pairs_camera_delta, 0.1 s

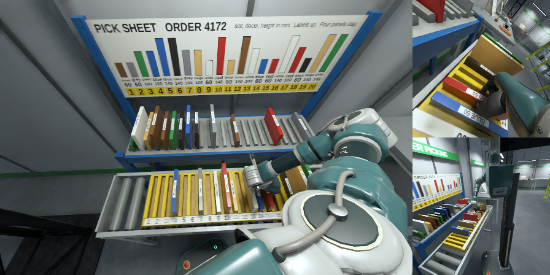R 291 238 740, 3 55 83, 100 -6 1, 3, tips 15 36 124, 15 62 125, 7 45 62, -10 42 56, -22 42 51. Base. Head -26 52. Camera 1577, 0 -61 -79

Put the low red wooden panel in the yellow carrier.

position x=+1 y=+7 z=+5 rotation rx=+2.5 ry=+0.0 rz=+0.0 grip=-3 thumb thumb_x=+5 thumb_y=+35 thumb_z=-19 index index_x=+8 index_y=-38 index_z=-21 middle middle_x=+0 middle_y=+0 middle_z=+0 ring ring_x=-1 ring_y=+0 ring_z=+1 little little_x=+0 little_y=+0 little_z=+0 | base forward=+0 left=+0 turn_left=+0.0 | head pan=+0.2 tilt=-0.1
